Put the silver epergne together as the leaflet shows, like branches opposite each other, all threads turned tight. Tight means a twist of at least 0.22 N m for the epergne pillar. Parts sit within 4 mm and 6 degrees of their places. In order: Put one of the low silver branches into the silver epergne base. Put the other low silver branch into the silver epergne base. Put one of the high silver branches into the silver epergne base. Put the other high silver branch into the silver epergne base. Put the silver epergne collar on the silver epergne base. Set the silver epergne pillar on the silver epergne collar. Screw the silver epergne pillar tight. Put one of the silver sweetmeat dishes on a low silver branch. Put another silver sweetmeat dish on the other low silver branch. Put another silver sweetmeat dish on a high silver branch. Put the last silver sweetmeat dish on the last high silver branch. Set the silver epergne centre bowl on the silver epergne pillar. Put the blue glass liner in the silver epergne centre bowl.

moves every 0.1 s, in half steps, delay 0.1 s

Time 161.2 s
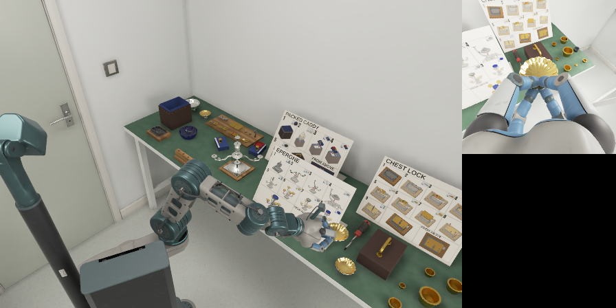C538 R581733429577558527485558420004t500490657i511500657m500513657r487500657e469673432

R415488587498480502500
R417496591500478502500
R419500589500478502500
R419500589500478502500
R419502593500478502500
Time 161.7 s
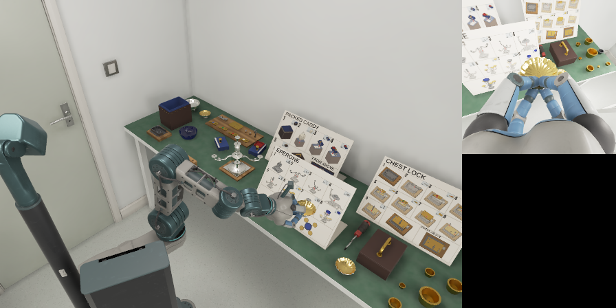C538 R559730451571559539498557418004t500490657i511500657m500513657r487500657e452669445

R421504595502480502500
R423510595502480500500
R425514595500480500500
R427518595500480500500
R431522596500482500500
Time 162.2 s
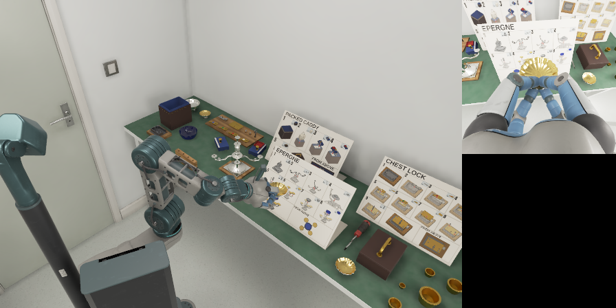C538 R538732477563558552513557419004t500490657i511500657m500513657r487500657e436669456

R435528596500484500500
R437532598500484502500
R439536598500486502500e474496522
R441538596500486500500e480496524
R441540598500486500500e486500520
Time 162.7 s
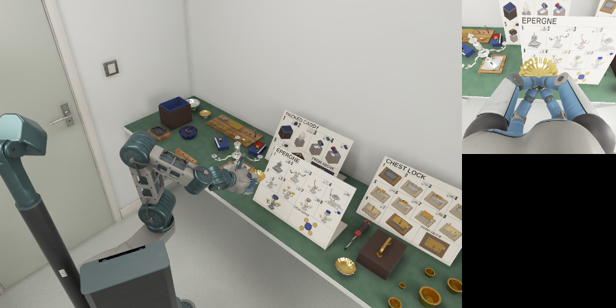C538 R521740503554559560525557422004t500490657i511500657m500513657r487500657e426668462

R445542596500488500500
R445542596500488500500
R443542598500486500500
R445542598500486500500
R445542598500488500500
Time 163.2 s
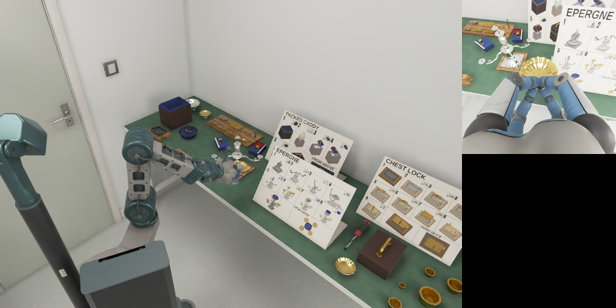C538 R505751530546559567535557426004t500490657i511500657m500513657r487500657e425669467

R443540598502488498500
R443540596502488498500
R449538592502488500500
R455534584502488500500
R464526564502492498500
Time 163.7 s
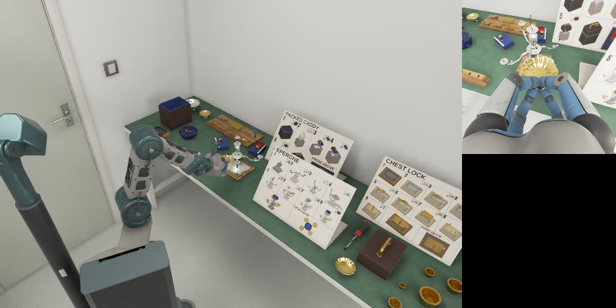C538 R491762556538558572543558431004t500490657i511500657m500513657r487500657e429673478

R474518542502494498500
R488508520
Rm500484491r516501491
hold
hold
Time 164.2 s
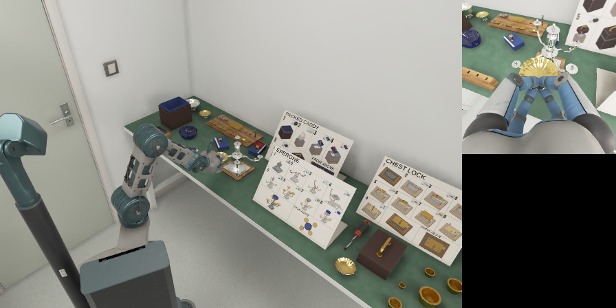C538 R485767567535557574547558433004t500490657i511500657m500513657r487500657e430676484

hold
hold
R502498500
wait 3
R492504518
R484508540
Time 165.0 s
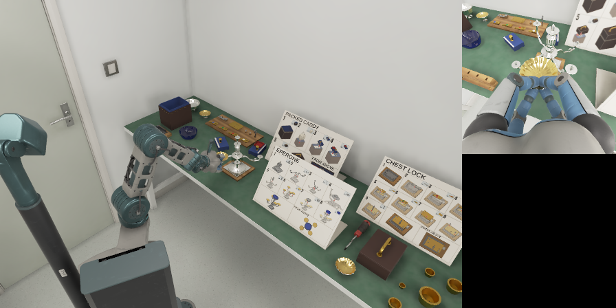C538 R485767567535557574547558433004t500490657i511500657m500513657r487500657e431676484

R476510558502500500500
R472510568
R471512574504500500500
R471514572
R476516558502500498500
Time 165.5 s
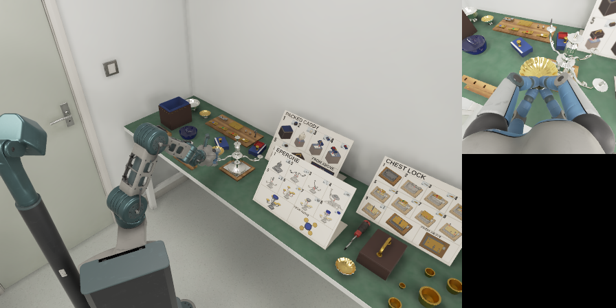C538 R479770584534556576547559435004t500490657i510500657m500513657r487500657e429680493

R482516540
R490520520
R498524506
R500526500
R500522500
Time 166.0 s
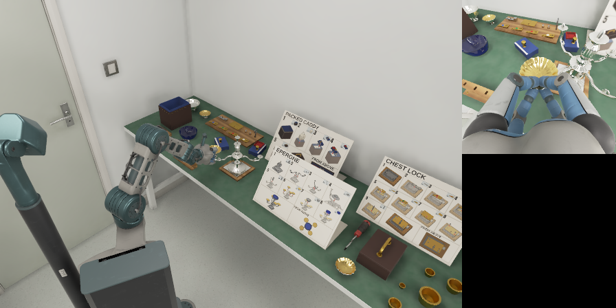C538 R476775591535555576547559435004t500490657i510500657m500513657r487500657e428686501

R500514500
hold
hold
Rt500509495i486500493m500488494r512501494
Rt500503499i495500498m500496498r504500498
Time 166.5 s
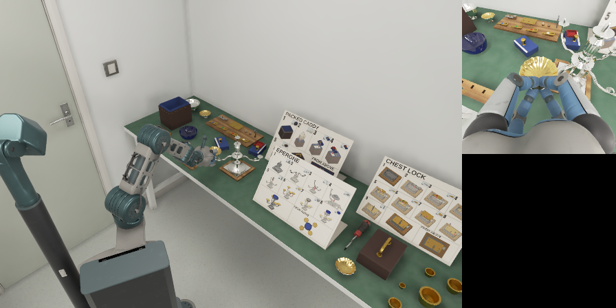C538 R476778592535555576548559435004t500490657i511500657m500513657r487500657e429687502

Rt500499500i501500500m500501500r499500500
Rt500497500i503500500m500503500r497500500
Rt500495499i505500499m500505499r495500499
Rt500486500i514500500m500513500r488500500
Rt500486500i515500499m500511500r488500500
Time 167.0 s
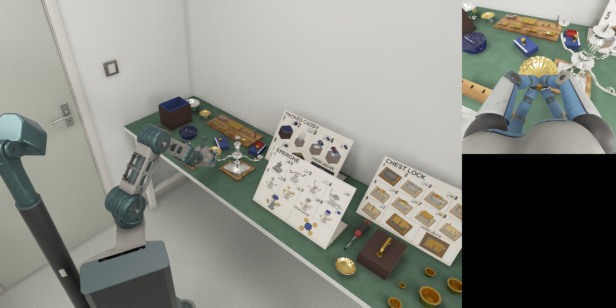C538 R476778591535555576548559435013t500486657i515500657m500517657r482500657e429687502

Rt500492501i511500500m500505501r494500501
Ri503500500r499500500
Ri499500500r502500500
R498498498t500501500i498500500
R494488486
R488476472
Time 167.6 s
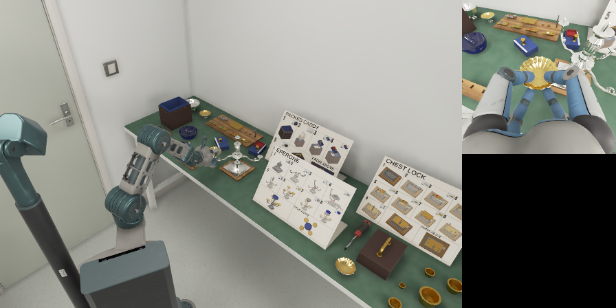C538 R476778591535555576547559435031t500475658i526500657m500525658r475500657e429687502

R482460462
R480452456
R484454462
R492466470
R508484472498502502500
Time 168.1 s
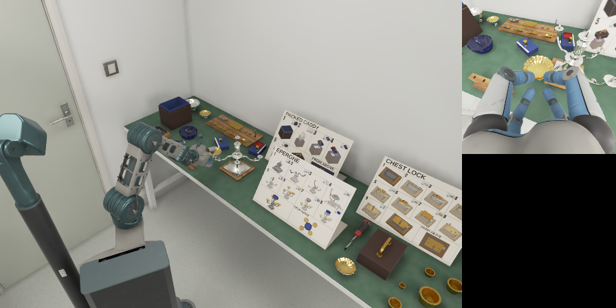C538 R472768582535555576548559435030t500475658i525500657m500524658r476500657e422679492

R526500464498506502500
R550506446496512504500
R566510430494514504500
R573510417494516506500
R579512411494518506500
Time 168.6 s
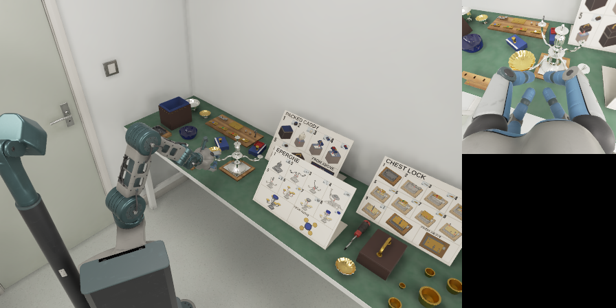C538 R480767569539558572541559430030t500475658i525500657m500524658r476500657e424676486

R579512411494520504500
R579512411494520504500
R579510411494520504500
R581512409496518504500
R581512409496520504500
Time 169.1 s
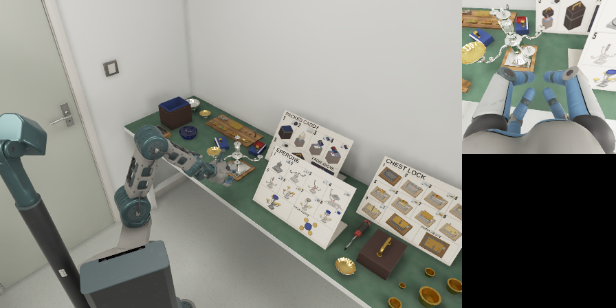C538 R501770545548563561526556421030t500475658i525500657m500524658r476500657e433674478

R581512409496520502500
R579512409496520502500
R579512411496520502500
R579512411498520500500
R579512411498520500500
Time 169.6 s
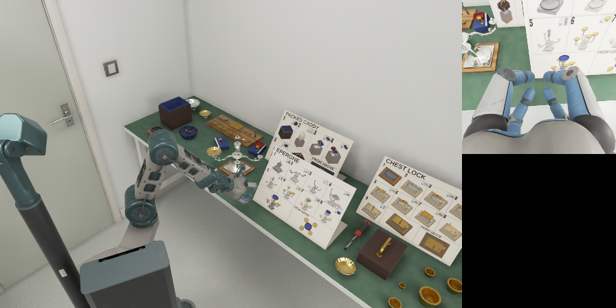C538 R523774520557566549509554416030t500475658i525500657m500524658r476500657e445675471

R579512409498520500500
R579510409498520498500
R579512409498522498500
R579512409500522498500
R579512411500520496500
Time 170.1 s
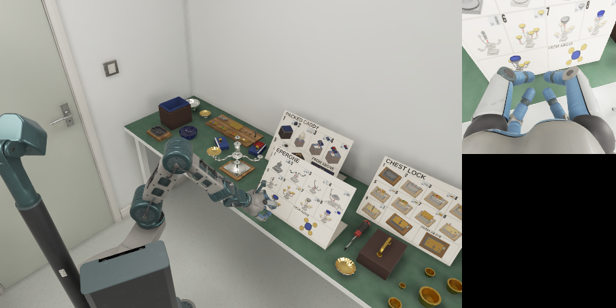C538 R544777496565566537494553415030t500475658i525500657m500524658r476500657e458678464

R579510409500520496500
R579510409500520496500
R579512411500520496500
R579512411500520494500
R579512411502520494500
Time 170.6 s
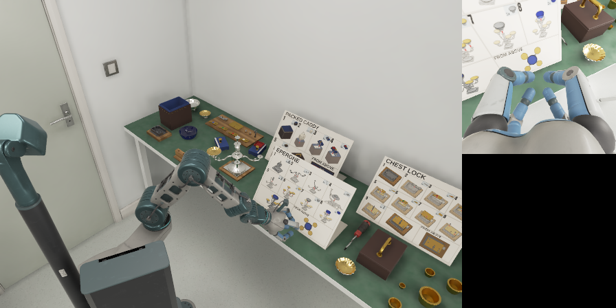C538 R566780471572565524480553418030t500475658i525500657m500524658r476500657e472684455

R579512409502520494500
R577512411502520492500
R573510417502518492500
R565510426502516492500
R552508442502512494500
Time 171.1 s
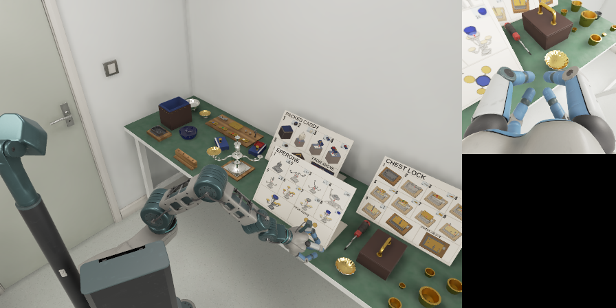C538 R587784447579560512469556423030t500475658i525500657m500524658r476500657e486693445

R534504462500508496500
R516500484500504496500
R504500496
hold
R500498502500500500500
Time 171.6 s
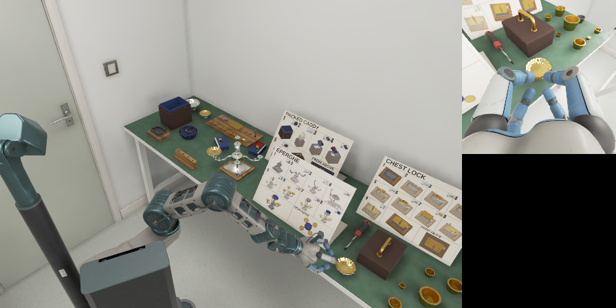C538 R595785437582557507466558426030t500475658i525500657m500524658r476500657e491698441

hold
R502502500t500501500m500499500
R510516500t500504498i495500498m500494497r505500498
R520532502t500501500i501500500m500499500r499500500
R530550504i499500500r500500501
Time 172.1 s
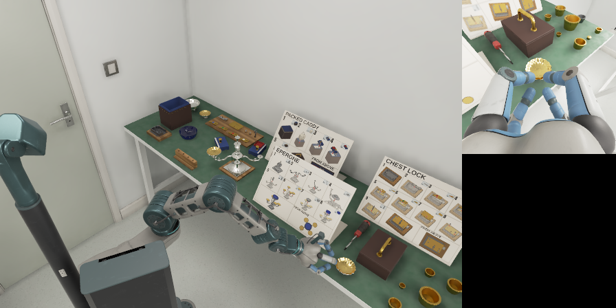C538 R597787437582557507466558426025t500478657i523500656m500522656r477500656e492699441

R536558502i501500501r499500501
R536550504
R532536504
R526524504
R522518500
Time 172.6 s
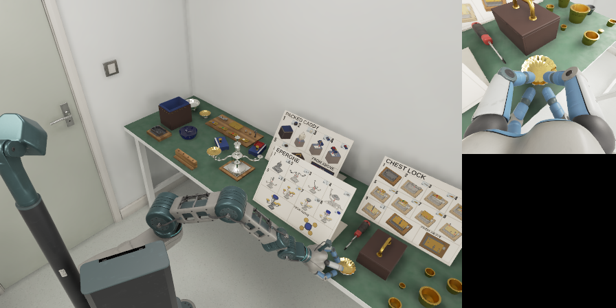C538 R606799438582557507466558426027t500477658i524500657m500523657r476500657e501710440

R512510500
R504502502
hold
hold
hold
hold
